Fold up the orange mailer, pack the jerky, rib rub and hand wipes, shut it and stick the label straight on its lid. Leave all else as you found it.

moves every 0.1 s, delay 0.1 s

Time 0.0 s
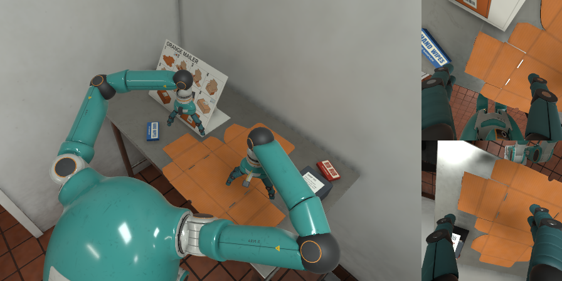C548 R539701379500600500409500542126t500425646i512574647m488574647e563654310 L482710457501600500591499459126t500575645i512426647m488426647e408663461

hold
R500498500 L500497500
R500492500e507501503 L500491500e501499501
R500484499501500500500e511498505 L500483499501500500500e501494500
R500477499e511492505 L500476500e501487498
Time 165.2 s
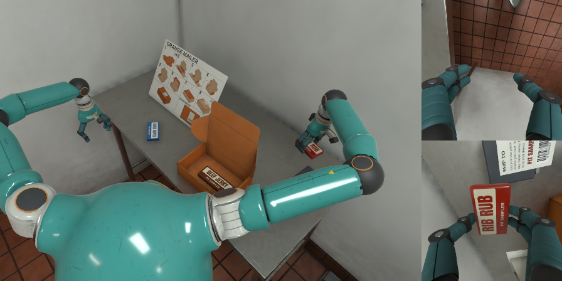C548 R593700427495599509416500446052t500465645i512535646m488534647e594637347 L388720458500600500434500425078t500548645i512453647m488453647e348644396

R461486500500491501500
R472491500500494500500
R486495500500497500500
R496498500500499501500
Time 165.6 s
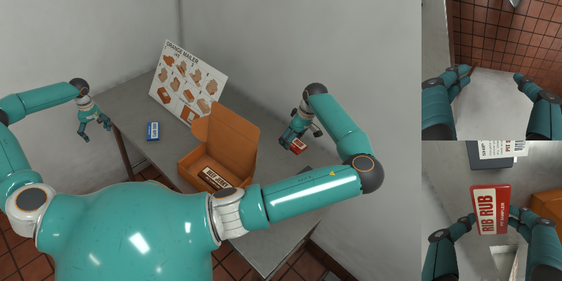C548 R581695427494599508421501438052t500465645i512535646m488534647e594636348 L388720458500600500434500425078t500548645i512453647m488453647e348644396

hold
hold
hold
B500503495
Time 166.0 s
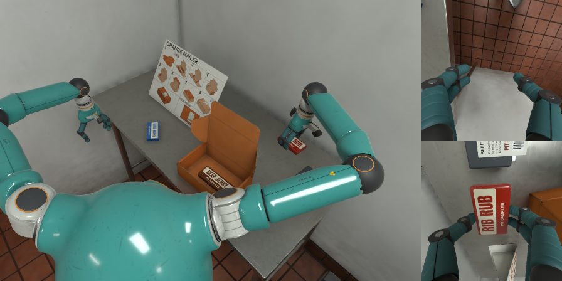C548 R581695427493599508421500438052t500465645i512535646m488534647e594636348 L388720458500600500434500425078t500548645i512453647m488453647e348644396

B499507487
B498513477
B498518468
B498522460
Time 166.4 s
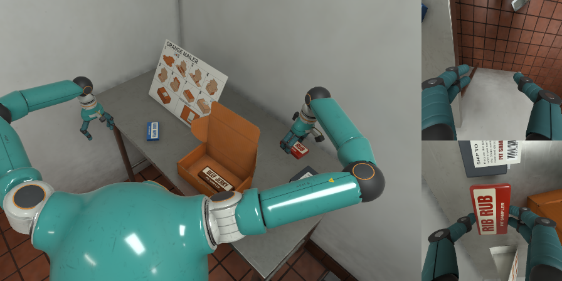C548 R582695418494599509418500443052t500465645i512535646m488534647e590636338 L392720461500600500429500429078t500548645i512453647m488453647e348644402

B498526454
B498529447
B498532442
L499500500 B497534438
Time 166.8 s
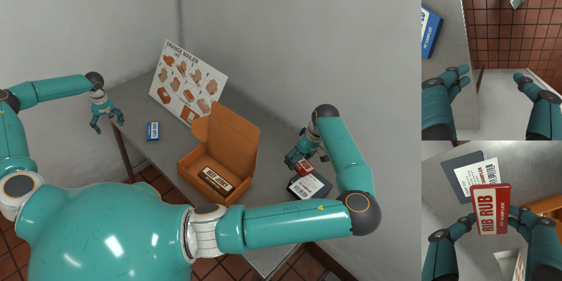C548 R583695397495599510410500457052t500465645i512535646m488534647e578636317 L402720469500600500419500441078t500548645i512453647m488453647e349644418

B497536434
B497537433
B498537434
B498536435
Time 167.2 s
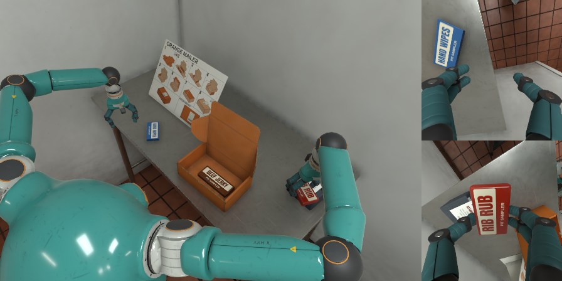C548 R578695369497599511403500476052t500465645i512535646m488534647e558636292 L416720477500600500409500459078t500548645i512453647m488453647e354644437

B498534438
B497531442
B497528447
B498525454
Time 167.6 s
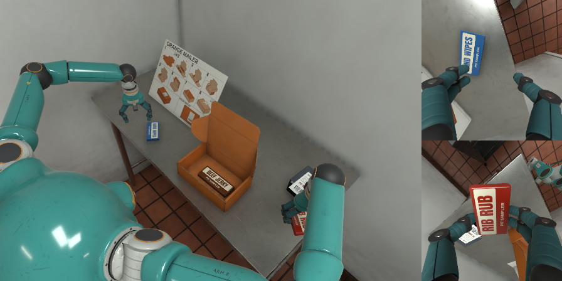C548 R570695346499599511400500494052t500465645i512535646m488534647e536636273 L430720481500600500403500476078t500548645i512453647m488453647e362644453

B498522461
B498518469
B499512478
B499507487
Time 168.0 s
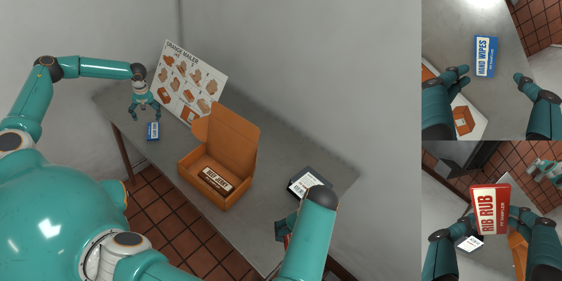C548 R564695334500599511400500504052t500465645i512535646m488534647e523636265 L437720483500600500401500486078t500548645i512453647m488453647e367644461

hold
hold
hold
hold
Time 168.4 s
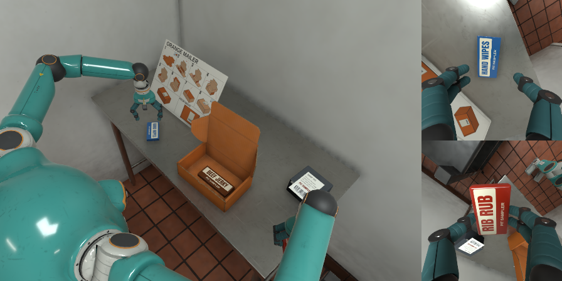C548 R564695333500599511400500505052t500465645i512535646m488534647e522636265 L438720482500600500401500486078t500548645i512453647m488453647e367644462

hold
R492501508500496500500
R482503518500492500500
R472505530500487500500
R464506539500483500500
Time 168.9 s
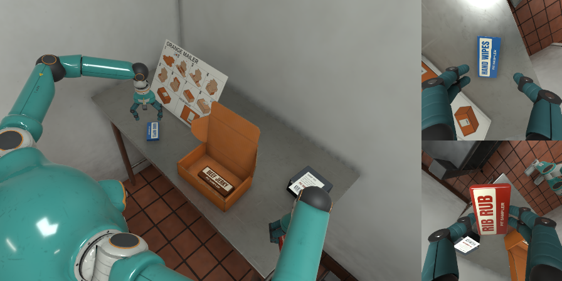C548 R558696338499599511400500496052t500465645i512535646m488534647e524638267 L438720482500600500401500486078t500548645i512453647m488453647e367644462

R460507542500480500500
R459507542500480500500
R459507542500481500500
R460507543500481501500e517519538
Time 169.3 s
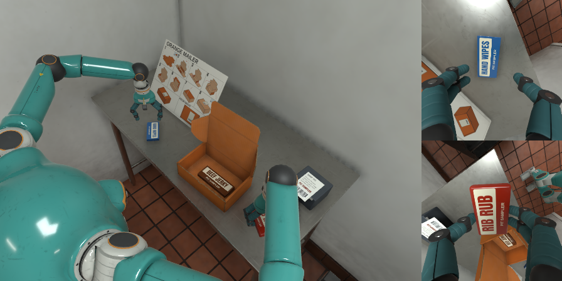C548 R541700356497599510405500467052t500465645i512535646m488534647e532647279 L438720482500600500401500486078t500548645i512453647m488453647e367644462

R461508543500481501500
R463509542500482500500
R467511542500484500500
R471512542501486500500
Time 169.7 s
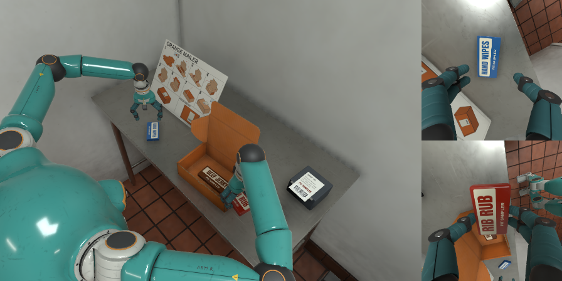C548 R524703375494599508418500442052t500465645i512535646m488534647e537656299 L438720482500600500401500486078t500548645i512453647m488453647e367644462

R475512542501487500500
R478511541500489500500
R483509539500492500500
R488508538
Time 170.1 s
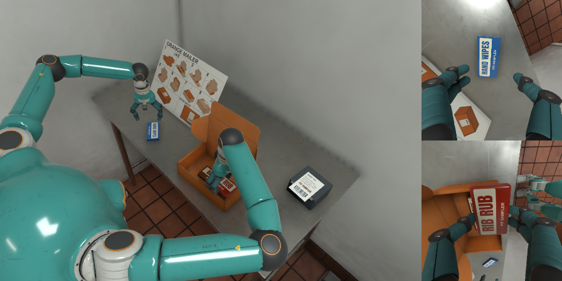C548 R513708393492599507430499428052t500465645i512535646m488534647e536662320 L438720482500600500401500486078t500548645i512453647m488453647e367644462

R491506537501499500500
R493505535e490501534
R495504528
R497502520
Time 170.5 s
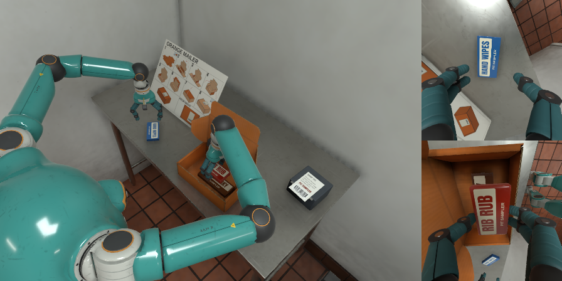C548 R509711409492599507432500427052t500465645i512535646m488534647e532664334 L438720483500600500401500486078t500548645i512453647m488453647e367644462

R498501510500500500500
hold
hold
hold
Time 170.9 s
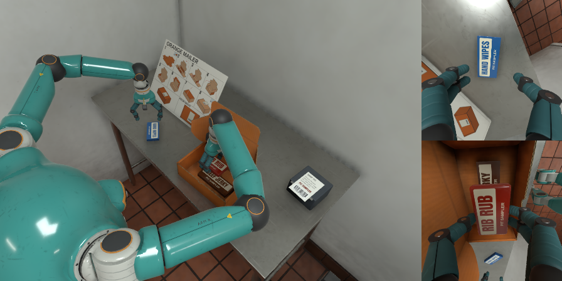C548 R509711413492599507432500427052t500465645i512535646m488534647e531664337 L438720482500600500401500486078t500548645i512453647m488453647e367644462

hold
R502506500
R503513500
R502520501
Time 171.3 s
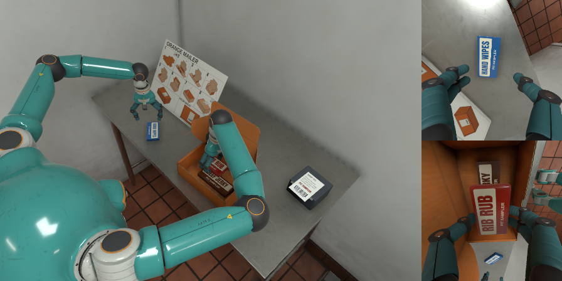C548 R509713413492599507432500427052t500465645i512535646m488534647e531666337 L438720482500600500401500486078t500548645i512453647m488453647e367644462

R502525501
R501529500
R500528500
R500523500
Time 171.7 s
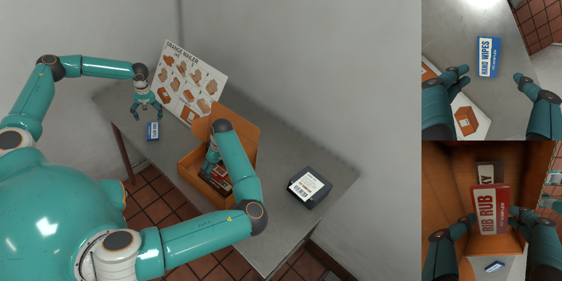C548 R510725413492599507432499427052t500465645i512535646m488534647e531672336 L438720482500600500401500486078t500548645i512453647m488453647e367644462

R500517500
R500508500
R500502500
hold
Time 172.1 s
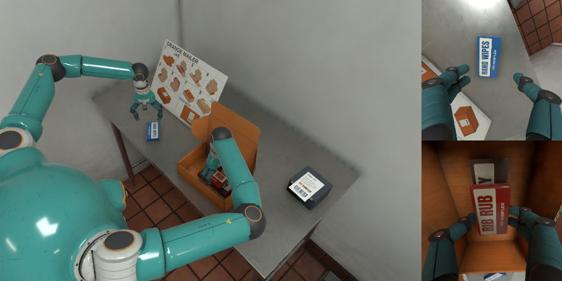C548 R510731413492599507432500427052t500465645i512535646m488534647e530674336 L438720482500600500401500486078t500548645i512453647m488453647e367644462

hold
R500501500
R500503500
R500504500
R499504500
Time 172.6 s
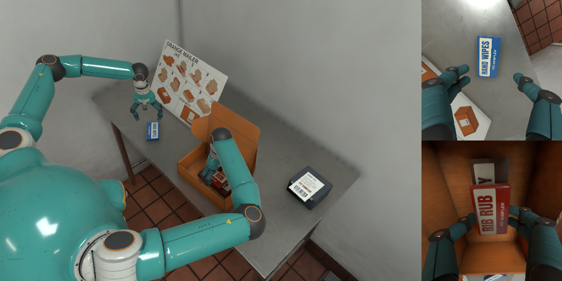C548 R510732413492599507432500427052t500465645i512535646m488534647e530675336 L438720482500600500401500486078t500548645i512453647m488453647e367644462

R499504500
R500505500
R500505500
R500504500
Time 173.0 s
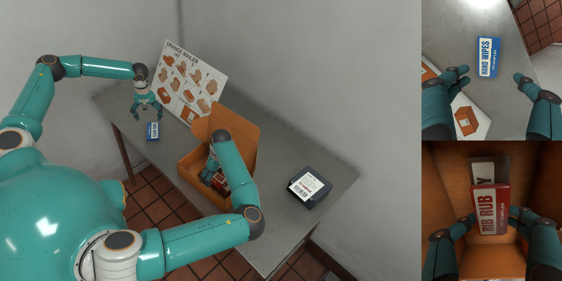C548 R510734413492599507432500427052t500465645i512535646m488534647e530676336 L438720482500600500401500486078t500548645i512453647m488453647e367644462

R500500500
hold
hold
hold
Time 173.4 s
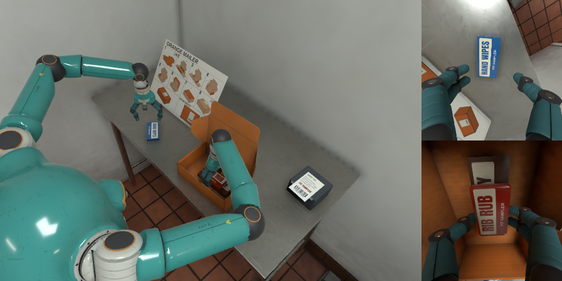C548 R509734413492599507432499427052t500465645i512534646m488534647e530676336 L438720482500600500401500486078t500548645i512453647m488453647e367644462

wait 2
R501500500t500516497i500488498m500486498
Rt500503500i500498500m500498500
Rt500499500i500501500m500501500
Rt500498500i500502500m500502500
Rt500497500i500503500m500503500
Rt500496500i500504500m500504500
hold
Ri500502500
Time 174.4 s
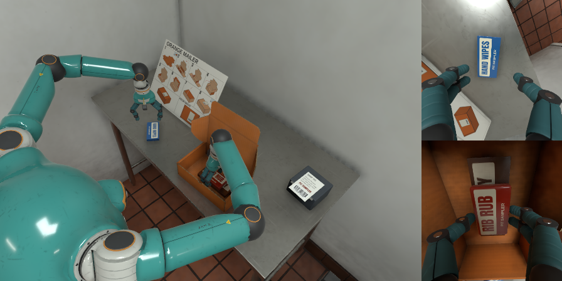C548 R510734413492599507432500427061t500461646i512539646m488539647e530676336 L438720482500600500401500486078t500548645i512453647m488453647e367644462

hold
hold
R499491499
R499480499
R499468500
